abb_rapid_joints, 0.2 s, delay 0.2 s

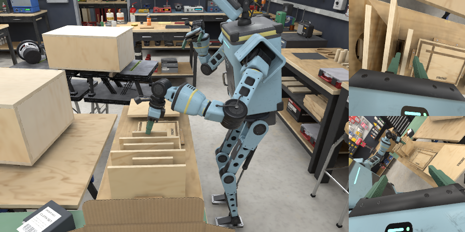R joints 33 32 31 139 111 -102 -162, 293 -243 1215, 28 88 -38, 78 -44 -45, 110. L joints 51 56 -30 97 -122 90 23, 513 428 989, 30 1 -95, 2 -100 0, 34. Torso joints 503. Base. Camera 399 1465 1606, 0 -88 -47, -100 0 0
T_ROB_R: MoveAbsJ [32.9,31.6,30.6,138.7,110.9,-102.2,-161.6], vmax, fine, tool0;
T_ROB_R: g_MoveTo 110.0;
T_ROB_L: MoveAbsJ [51.4,55.9,-30.5,96.6,-121.7,90.4,23.5], vmax, fine, tool0;
T_ROB_L: g_MoveTo 34.2;
Set_torso [503.4];
Set_base [0.0,0.0,0.0];

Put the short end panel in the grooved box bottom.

T_ROB_L: MoveAbsJ [46.9,55.1,-31.8,94.7,-124.3,84.2,23.1], vmax, fine, tool0;
Set_base [-0.1,0.2,0.0];
